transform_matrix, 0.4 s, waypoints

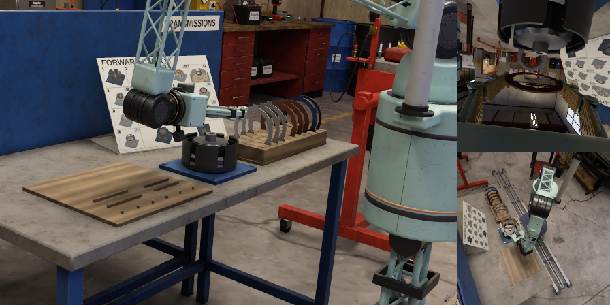R 530 217 166, 8 -99 -13, 100 8 1, 137. Camera -522 1673 535, 55 -79 -27, -81 -59 8
matrix: -0.005 0.997 0.080 0.530 0.135 0.079 -0.988 0.217 -0.991 0.006 -0.135 0.166; gripper: 0.137

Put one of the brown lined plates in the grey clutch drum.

matrix: 0.000 0.996 0.095 0.529 0.002 0.095 -0.996 0.245 -1.000 0.000 -0.002 0.114; gripper: 0.128
